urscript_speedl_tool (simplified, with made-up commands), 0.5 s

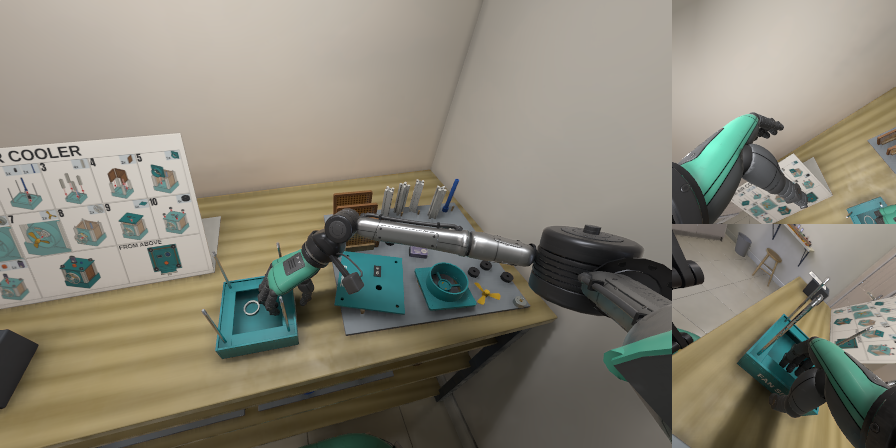R -90 513 276, -8 100 -1, -94 -8 -33, 43, tips 15 18 125, 21 76 126, 4 76 126, -13 76 121, -27 78 109. L -197 -17 437, 0 100 0, 23 0 -97, 96, tips 15 12 123, 21 -106 124, 4 -106 125, -13 -107 122, -28 -104 102. Base. Head -14 41. Camera 549, 1 70 71, 100 -1 0

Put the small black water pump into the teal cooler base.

right: speedl(in_tool([0.002, 0.011, -0.161, 0.00, 0.00, 0.00]), a=5)
right: rq_move(142)
right: set_thumb([0.000, 0.000, 0.000])
right: set_index([0.000, 0.000, 0.000])
right: set_middle([0.000, 0.000, 0.000])
right: set_ring([0.000, 0.000, 0.000])
right: set_little([0.000, 0.000, 0.000])
left: speedl(in_tool([0.000, 0.000, 0.000, 0.00, 0.00, 0.00]), a=5)
left: rq_move(0)
left: set_thumb([0.000, 0.000, 0.000])
left: set_index([0.000, 0.000, 0.000])
left: set_middle([0.000, 0.000, 0.000])
left: set_ring([0.000, 0.000, 0.000])
left: set_little([0.000, 0.000, 0.000])
set_base([0.000, 0.000, 0.000])
set_head([0.00, 0.00])
